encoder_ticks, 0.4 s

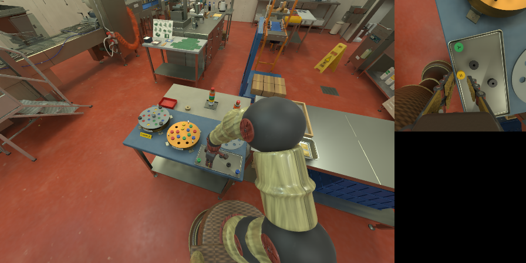R joints -13 1 43 111 0 25 -47, 432 90 934, 1 0 -100, 87 -50 1, 36. Torso joints 277. Camera 52 191 1761, 62 -2 -79, -2 -100 0
1905,2055,2532,3309,2043,2335,1513,36,277

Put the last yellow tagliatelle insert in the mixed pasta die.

1908,2077,2545,3297,2042,2312,1512,36,277
